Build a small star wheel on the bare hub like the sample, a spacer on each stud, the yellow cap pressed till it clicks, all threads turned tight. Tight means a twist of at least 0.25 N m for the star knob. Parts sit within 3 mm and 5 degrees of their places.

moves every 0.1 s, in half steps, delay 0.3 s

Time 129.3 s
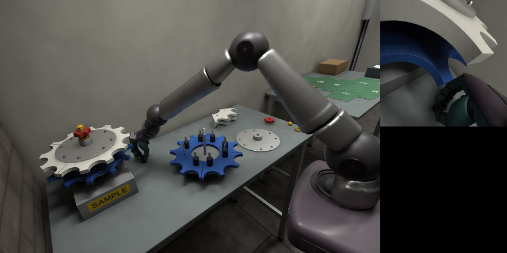C529 R441620417500600500415500553014t515531624i524560625m506560625r490540560l479540554e537519385

R551410493500490500500r500501498l500501499
R574414480500480500500
R597420469500474500500
R614430463500468500500t500512496i499494498m500493497r499502499l500501499e628444509
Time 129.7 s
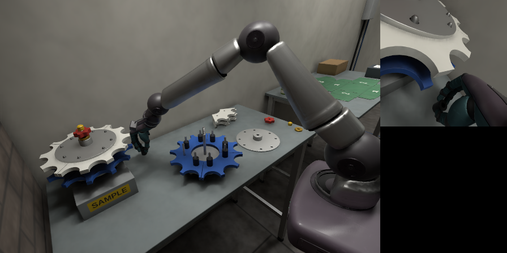C529 R444609417500600500415500552014t515531624i523560625m506561625r490541558l479541552e543514385

R623438458500466500500t501514496i499493498m500492497
R626446456500466500500t501515495i499492497
R629456457500468500500
R621470459499474498500m499491496
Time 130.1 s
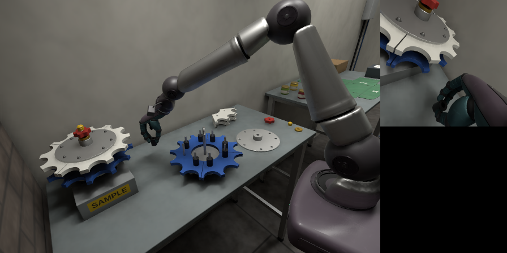C529 R459596413500600500408500540014t515531624i523560625m506561625r490542556l478542551e559504385

R604486466499482498500i499493498
R575496475
R542500486497494499500
R519500494
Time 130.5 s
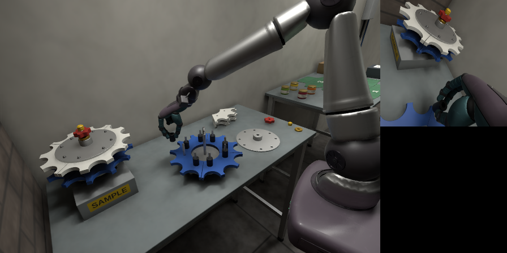C529 R478590406500600501403499524013t515532624i524560625m506560625r490543556l478542551e580498384

Rt500510498i499495499m501494498
hold
R504498498500500500500
R504500498
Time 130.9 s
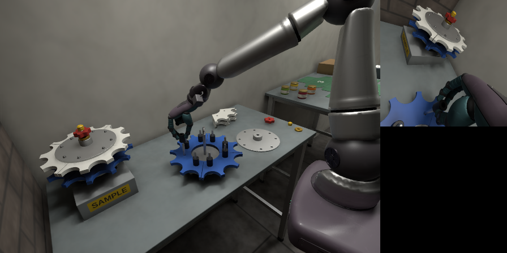C529 R485590404500600500402500521013t515532624i524560625m505560625r490543556l478542551e588496382

R504506498
R504514498498500501500
R502524499
R502532499
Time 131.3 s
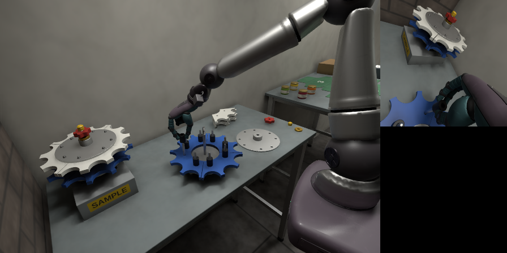C529 R486590404500600500402500520014t515531624i524560626m507561626r490543556l478542551e589496382

R502548499
R502562499
R503566501t501510497i499496499m499494498
R504560500
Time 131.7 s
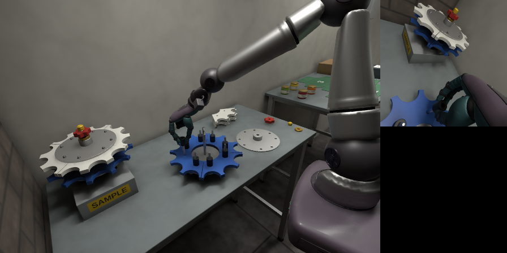C529 R486594404500600499402500520014t515531624i524560626m507561626r490543556l478542551e588497383

R504538498t502510497i499496498
R504520498
hold
hold
